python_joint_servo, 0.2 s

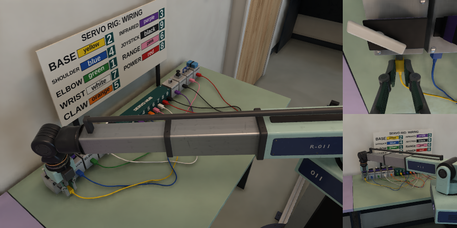R joints 39 84 204 204 0 -84 33, 722 -541 839, 0 0 -100, -95 -32 1, 15. Torso joints 672. Base. Camera 752 72 1608, -44 -62 -65, -82 58 1
arm.servo_j([0.677, 1.461, 0.204, 0.204, -0.004, -1.465, 0.569])
arm.gripper.move(0.015)
torso.move(0.672)
base.move(0.000, 0.000, 0.000)

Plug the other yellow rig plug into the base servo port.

arm.servo_j([0.682, 1.462, 0.208, 0.208, -0.004, -1.466, 0.565])
arm.gripper.move(0.000)
